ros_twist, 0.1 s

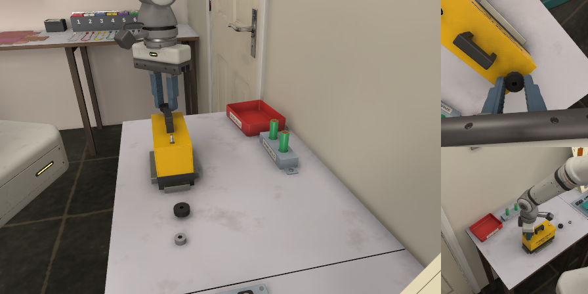R 361 282 940, -1 0 -100, -96 29 1, 25. Base. Camera 605 -312 1182, -18 86 -49, 98 20 -1

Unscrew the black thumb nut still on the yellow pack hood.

twist: {linear: {x: 0.000, y: 0.000, z: 0.000}, angular: {x: -0.01, y: 0.00, z: 1.20}}
gripper: {position: 0.000}
cmd_vel: {linear: {x: 0.000, y: 0.000}, angular: {z: 0.00}}
